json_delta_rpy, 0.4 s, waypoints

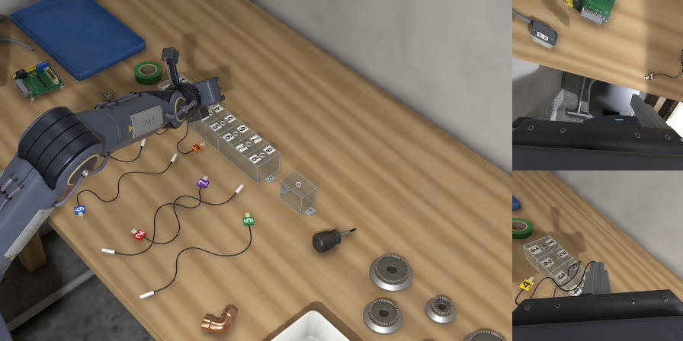R 713 -198 120, 86 21 -47, 44 -77 45, 0. L 409 180 150, 0 0 -100, 0 -100 0, 110. Camera -227 -1017 1191, 55 41 -72, 61 -79 2

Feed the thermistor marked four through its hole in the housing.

{"right": {"position": {"x": 2.1, "y": 0.2, "z": -4.5}, "grip": 0.02}, "left": {"position": {"x": 0.0, "y": 0.1, "z": 0.0}}}
